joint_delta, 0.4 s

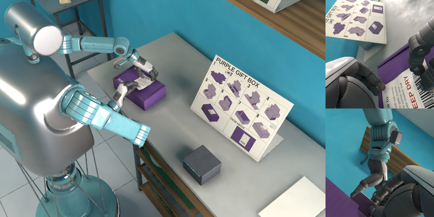R joints 42 19 -98 90 -75 -98 109, 482 -67 896, 96 -9 -28, 28 -3 96, 0, tips 17 40 123, 24 50 124, 4 52 124. L joints 71 6 -75 69 58 -51 -14, 570 -73 892, 22 5 -97, -34 94 -3, 36, tips 15 -21 124, 21 -72 125, 4 -72 125. Torso joints 313. Base. Camera -386 -962 2091, 52 43 -74, 63 -78 -1

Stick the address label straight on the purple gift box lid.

R500501500501500500500501t499515494i496489494m500494497 L482528493575460485554499t500500500i500500500m500500500 B500500500
